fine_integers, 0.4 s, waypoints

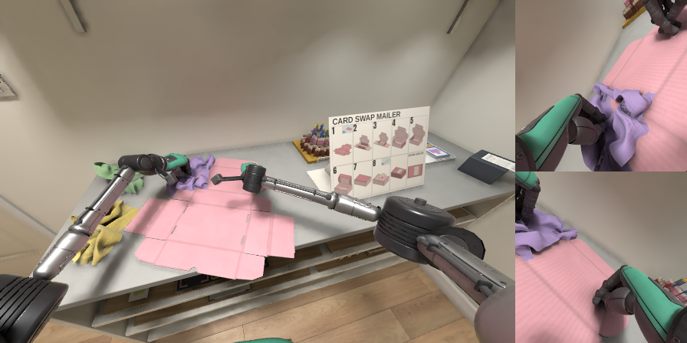R 622 -22 14, 24 2 -97, 97 -1 24, 0, tips 14 65 115, 21 41 122, 5 41 120, -13 51 122, -27 53 109. L 685 222 18, 27 3 -96, -80 56 -21, 0, tips 14 -52 121, 24 -59 128, 5 -38 119, -13 -48 122, -27 -49 109. Base. Head -6 33. Camera 145 -10 490, 75 -8 -66, -10 -99 1
62177,-2166,1447,21135,20887,2754,0,1372,6453,11456,2129,4144,12152,458,4123,12046,-1263,5097,12199,-2748,5289,10929,68547,22210,1752,-13568,25416,-1550,0,1440,-5206,12088,2402,-5884,12791,501,-3776,11950,-1254,-4755,12197,-2720,-4924,10936,0,0,0,-1017,5789

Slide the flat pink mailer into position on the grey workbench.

62314,-2285,-567,21211,20906,2258,0,1971,7966,10346,1896,2998,11481,461,4019,11912,-1262,5100,12198,-2743,5296,10928,65537,21651,1747,-13675,25393,-1360,0,2112,-8200,10021,1762,-2425,11127,501,-3694,11916,-1251,-4738,12189,-2711,-4923,10936,-8,-12,-3,-993,5791
